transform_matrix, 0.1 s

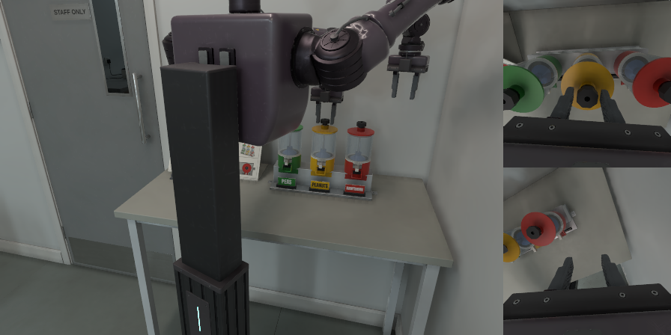R 562 -251 1260, -1 0 -100, 0 -100 0, 45. L 552 6 1139, 0 1 -100, 21 -98 -1, 42. Base. Camera -624 -512 1491, 74 54 -39, 59 -81 -2
right matrix: 1.000 0.001 -0.007 0.562 0.001 -1.000 -0.001 -0.251 -0.007 0.001 -1.000 1.260; gripper: 0.045
left matrix: 0.979 0.206 -0.003 0.552 0.206 -0.979 0.007 0.006 -0.002 -0.007 -1.000 1.139; gripper: 0.042
base: 0.000 0.000 0.000

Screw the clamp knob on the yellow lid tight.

right matrix: 1.000 0.001 -0.006 0.562 0.001 -1.000 -0.002 -0.251 -0.006 0.002 -1.000 1.260
left matrix: 0.980 0.201 -0.003 0.552 0.201 -0.980 0.007 0.005 -0.001 -0.007 -1.000 1.139; gripper: 0.002
